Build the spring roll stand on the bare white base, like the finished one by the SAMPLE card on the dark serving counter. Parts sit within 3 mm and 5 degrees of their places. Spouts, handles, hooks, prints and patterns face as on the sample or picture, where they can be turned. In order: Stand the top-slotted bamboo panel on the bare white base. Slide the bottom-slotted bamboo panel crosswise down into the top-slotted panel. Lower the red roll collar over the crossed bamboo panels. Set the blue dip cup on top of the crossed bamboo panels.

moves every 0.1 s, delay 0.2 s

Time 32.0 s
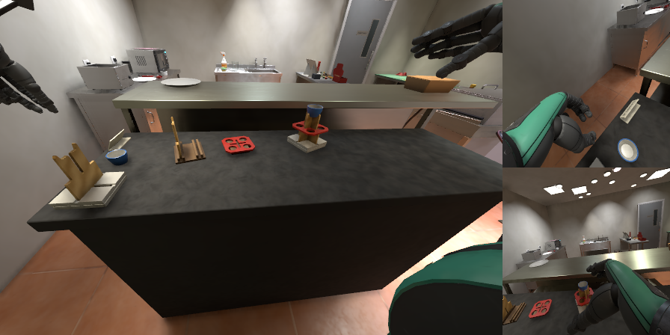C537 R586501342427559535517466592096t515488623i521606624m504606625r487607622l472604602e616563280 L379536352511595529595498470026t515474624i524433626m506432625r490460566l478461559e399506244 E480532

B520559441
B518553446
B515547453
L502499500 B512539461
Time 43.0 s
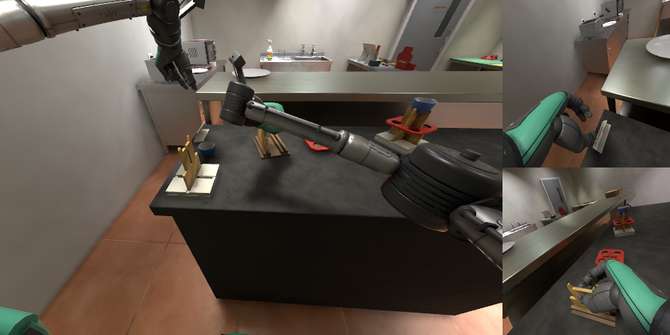C540 R511556374483564575598502521002t515538624i524554625m507555625r490540563l479540557e565543290 L452535395524595520570498429026t515474624i524433626m506432625r490460566l478461559e417505294 E508534

hold
R500494499r500500497l500500498
R499484499
R495476495500496500500r500501498l500501498
R487473488500489500500
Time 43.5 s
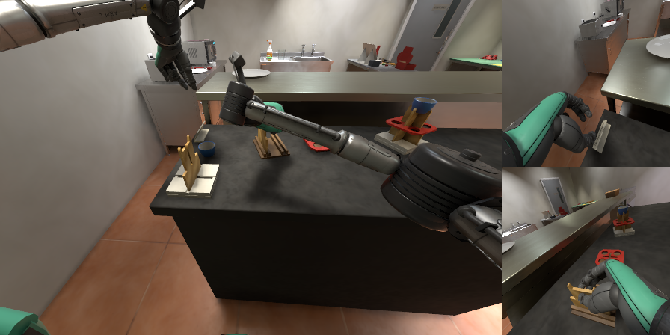C540 R511555374483564575598502521002t515538624i524554625m506555625r491540559l479540554e565543290 L452535395524595520570498429026t515474624i524433626m506432625r490460566l478461559e417505294 E508534

R481474481500484500500e512490499
R477475479500481500500r499501499l500501499e513490498
R476477478500480500500e512492498
R475478478500480500500
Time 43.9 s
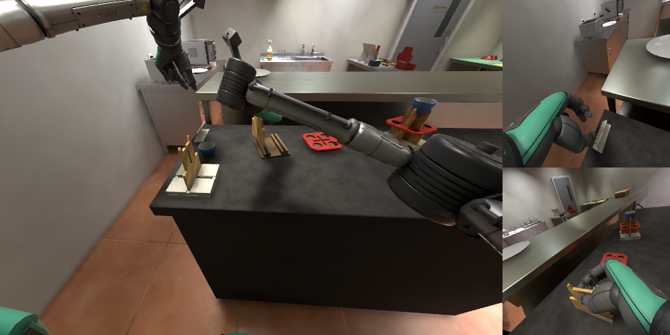C540 R505544369471564571593502537002t515538624i524554625m506555625r491541557l479541552e568538290 L452535395524595520570498429026t515474624i524433626m506432625r490460566l478461559e417505294 E508534

R476479478500480500500r500501499
R476477479500480500500
R475477479500480500500
R475477479500480500500
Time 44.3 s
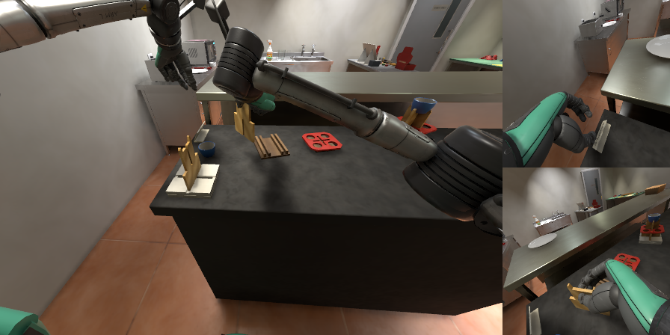C540 R496536361455564562581501558002t515538624i524554625m506555625r490542556l478542552e571537290 L452535395524595520570498429026t515474624i524433626m506432625r490460566l478461559e417505294 E508534

R475478479500480500500e503492499
R475478479500480500500
R475479479500480500500
R475480479500479500500
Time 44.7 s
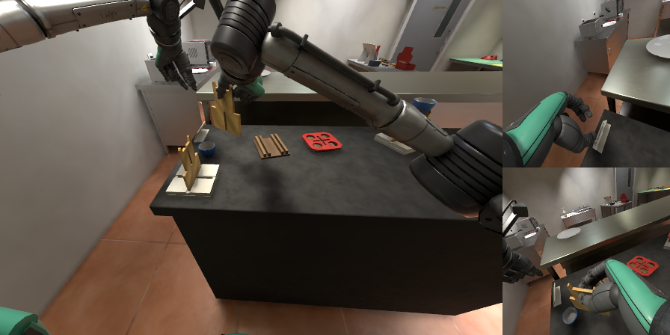C540 R484526351438564545560501580002t515538624i524554625m506555625r490542556l478542551e572534290 L452535395524595520570498429026t515474624i524433626m506432625r490460566l478461559e417505294 E508534

R475483480500479500500
R475486480500480500500
R474492479500480500500
R474498479500480500500
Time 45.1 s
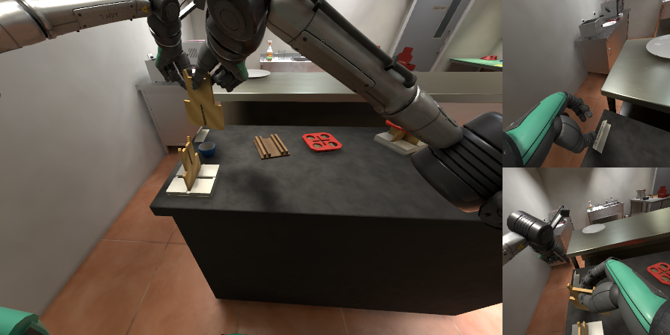C540 R473519342428564526534500594002t515538624i524554625m506555625r490542556l478542551e569533290 L452535395524595520570498429026t515474624i524433626m506432625r490460566l478461559e417505294 E508534

R478506482500484500500
R485513488500489500500
R493514494500494500500
R498508498e502503500
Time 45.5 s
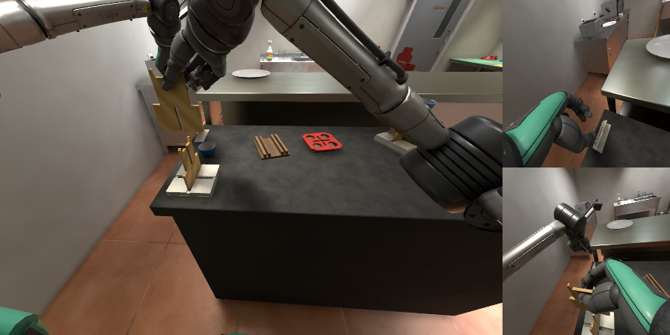C540 R463519334424564508511500599002t515538624i524554625m506555625r490542556l478542551e567536291 L452535395524595520570498429026t515474624i524433626m506432625r490460566l478461559e417505294 E508534

R500502499e502499500
Re502498500
hold
hold
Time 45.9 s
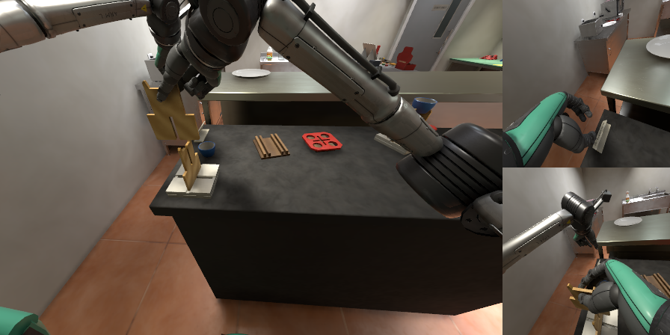C540 R462522333424565505507500600002t515538624i524554625m506555625r490542556l478542551e568536290 L452535395524595520570498429026t515474624i524433626m506432625r490460566l478461559e417505294 E508534

Rt502511497i498494498m500495498r500501500l500500499
Rt502512496
Ri498493498
hold
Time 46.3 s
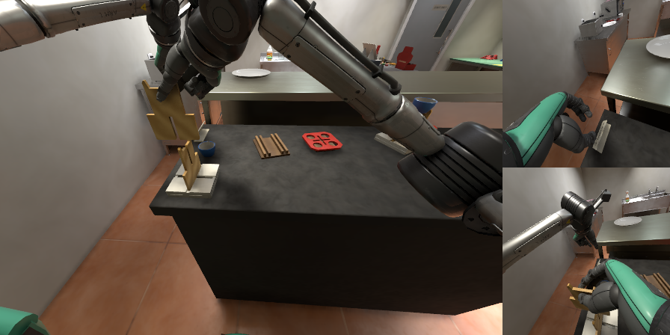C540 R462522333424565505507500600002t515538624i524554625m506555625r490543556l478542551e568536290 L452535395524595520570498429026t515474624i524433626m506432625r490460566l478461559e417505294 E508534

Rm499494497
hold
hold
hold
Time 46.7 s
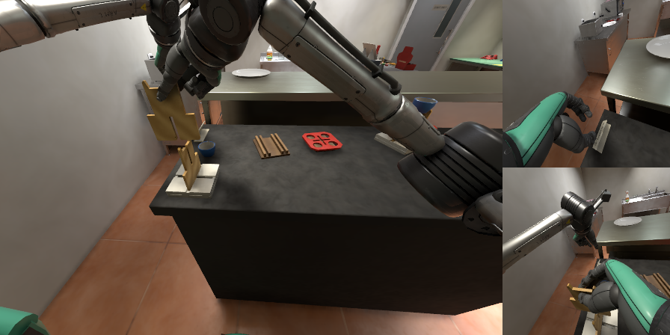C540 R462522333424565505507500600001t515538624i524554626m506555625r490543556l478542551e568536290 L452535395524595520570498429026t515474624i524433626m506432625r490460566l478461559e417505294 E508534

Rt501511497i499494498m500495498
Rt501510497m500496498
hold
hold
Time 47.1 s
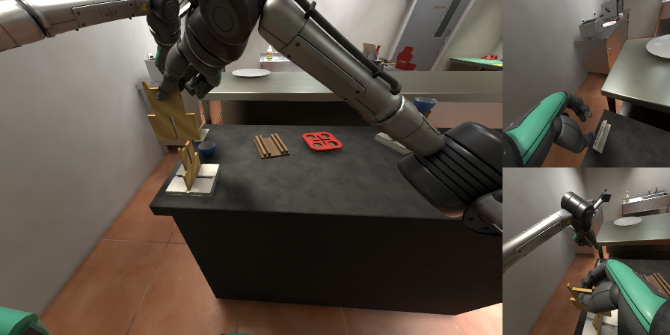C540 R462522333424565505507500600002t515538625i524554626m506555625r490543556l478542551e568536290 L452535395524595520570498429026t515474624i524433626m506432625r490460566l478461559e417505294 E508534

R503502502500502502500
R506505504501504503500
R506509504501503503500
R503510502
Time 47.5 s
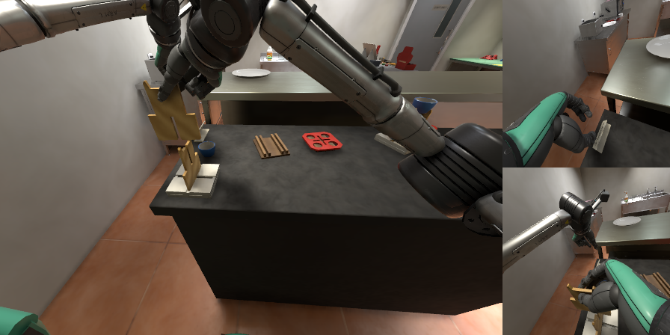C540 R463523334423563508510500600002t515538625i524554626m506555625r490543556l478542551e569538290 L452535395524595520570498429026t515474624i524433626m506432625r490460566l478461559e417505294 E508534

R501507501500501501500t502510497
R500503500500501500500
hold
hold
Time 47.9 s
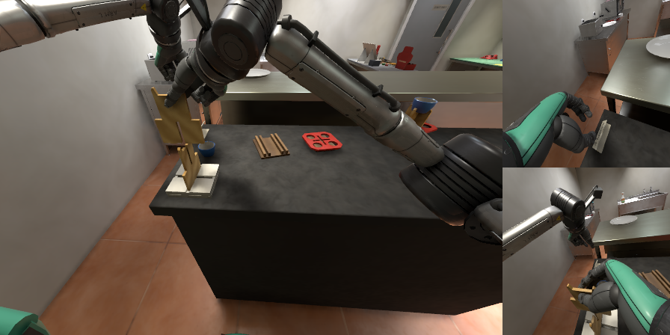C540 R464525334422561509512499599002t515538625i524554626m506555625r490543556l478542551e570540290 L452535395524595520570498429026t515474624i524433626m506432625r490460566l478461559e417505294 E508534

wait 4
R500501499499500500500
R501503499498500500500
R501505500
R500505500
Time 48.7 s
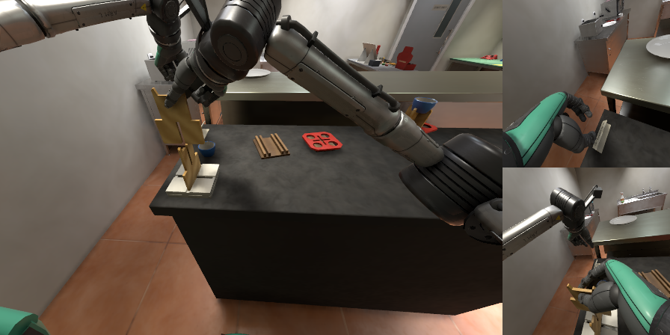C540 R464526334422562509512500599002t515538625i524554626m506555625r490543556l478542551e570540290 L452535395524595520570498429026t515474624i524433626m506432625r490460566l478461559e417505294 E508534

R499507500
R499507499
R500505500
hold
